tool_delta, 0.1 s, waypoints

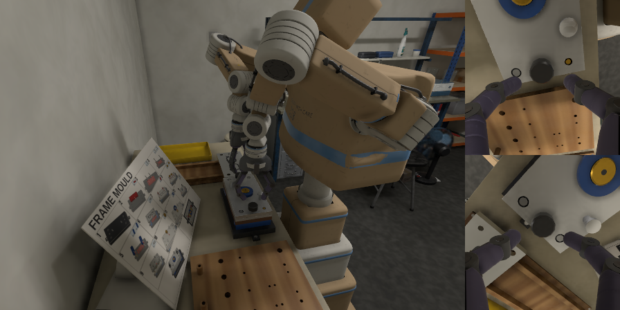R 25 470 796, 0 100 0, -55 0 -84, 45, tips 0 -31 146, 0 30 146. L 64 470 617, 0 100 0, 100 0 3, 45, tips 0 31 146, 0 -30 147. Base. Camera 605, 0 47 88, 100 0 0

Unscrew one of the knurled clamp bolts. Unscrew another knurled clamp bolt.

R500500504500500500501t500499500i500500501 L500500506500500500501t500500500i500500500 B500500500
